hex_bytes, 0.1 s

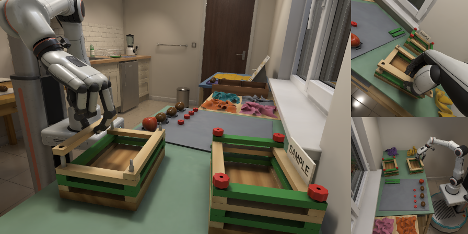R -215 214 543, 0 100 1, 98 0 -20, 20, tips 21 46 176, 34 87 178, 9 87 177, -14 60 79, -31 60 72. Base. Camera 347, 1 32 95, 100 -4 0

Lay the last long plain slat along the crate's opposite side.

7FF7FD850800800800F6B800800800800800800800800800800800800800800800800800800
